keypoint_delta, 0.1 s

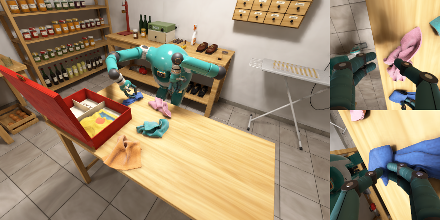R -205 673 1008, 45 84 30, -70 54 -47, 8, tips 0 -13 145, 12 12 147, -12 13 147. L 90 575 909, 0 100 1, -65 1 -76, 35, tips 0 27 145, 12 -25 147, -12 -26 147. Base. Camera 714, 3 63 78, 100 -5 0

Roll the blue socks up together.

R509489505495506496486507491t500497500i500502500m500501500 L500500500503500504497500497t500500500i500500500m500500500 B500500500
